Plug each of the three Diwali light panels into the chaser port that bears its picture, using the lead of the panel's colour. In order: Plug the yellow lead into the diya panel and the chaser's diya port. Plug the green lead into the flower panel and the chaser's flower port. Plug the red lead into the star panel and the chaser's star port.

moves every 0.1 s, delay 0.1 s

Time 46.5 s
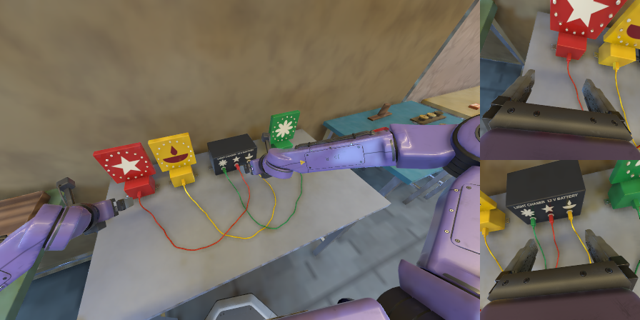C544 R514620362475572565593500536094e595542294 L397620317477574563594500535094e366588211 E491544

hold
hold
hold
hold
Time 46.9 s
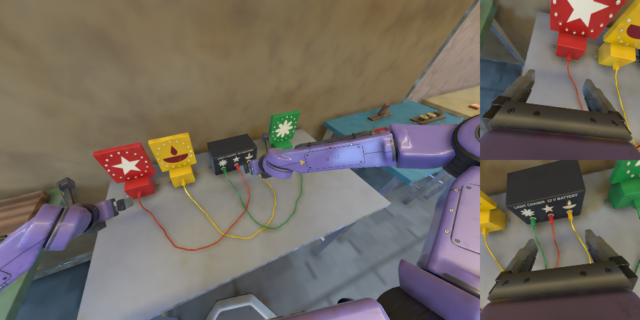C544 R514620362475572565593500536094e595542294 L397620317477574563594500535094e366588211 E491544

done
